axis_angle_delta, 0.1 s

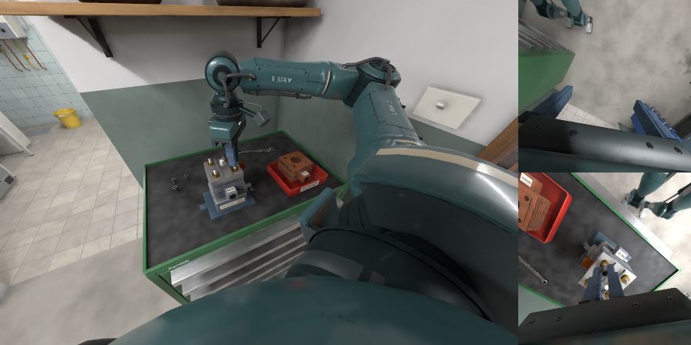R 395 -278 179, 0 0 -100, -52 86 0, 12. L 351 415 275, 0 0 -100, 0 100 0, 110. Base. Head -46 42. Camera 88 -60 463, 52 -53 -67, -72 -70 0

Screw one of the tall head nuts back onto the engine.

right position: 0.0 0.0 -0.6; rotation: 0.99 0.05 -0.11 0.1; gripper: 0.0
left position: 0.0 0.0 0.0
base: 0.0 0.0 0.0
head: 0.1 0.0
